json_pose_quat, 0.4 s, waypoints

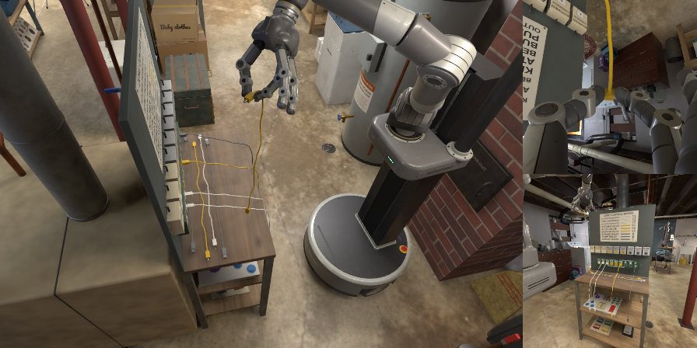R 686 64 1443, 54 46 -70, -60 80 6, 10, tips 0 -18 176, 30 94 176, 0 15 177, -30 94 176. Base. Camera 893 680 1919, -23 -59 -77, -95 32 3
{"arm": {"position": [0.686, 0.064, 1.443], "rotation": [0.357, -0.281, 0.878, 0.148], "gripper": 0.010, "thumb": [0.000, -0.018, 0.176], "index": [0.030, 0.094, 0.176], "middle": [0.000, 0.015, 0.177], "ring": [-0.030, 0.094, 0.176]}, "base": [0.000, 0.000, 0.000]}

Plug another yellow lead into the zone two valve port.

{"arm": {"position": [0.639, 0.024, 1.440], "rotation": [0.357, -0.284, 0.877, 0.152], "gripper": 0.000, "thumb": [0.000, -0.005, 0.170], "index": [0.030, 0.093, 0.176], "middle": [0.000, -0.005, 0.168]}}
